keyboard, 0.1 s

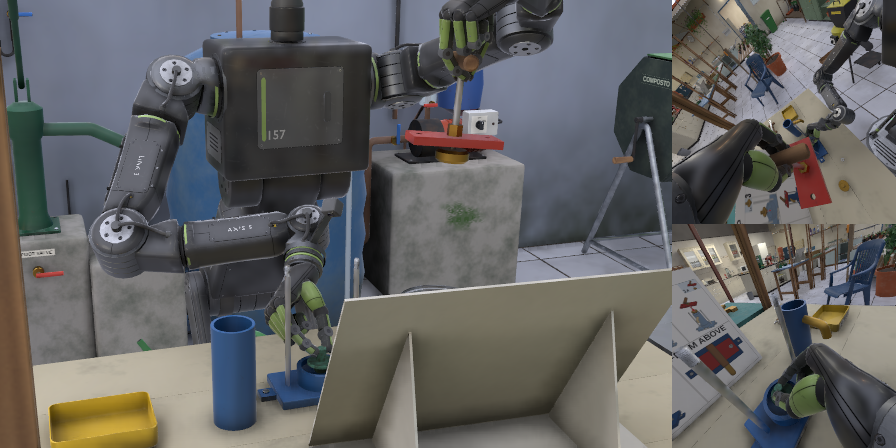R -17 547 1139, 49 63 -60, -78 0 -63, 1, tips 14 35 124, 16 58 125, 7 44 64, -9 41 57, -21 41 52. L 180 167 1222, -1 100 1, 95 0 33, 0, tips 15 -41 123, 24 -53 124, 5 -50 123, -10 -43 56, -22 -42 51. Base. Camera 612, 0 30 95, 100 -1 0

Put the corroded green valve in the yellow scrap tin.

R> a2 r6 w2 x1
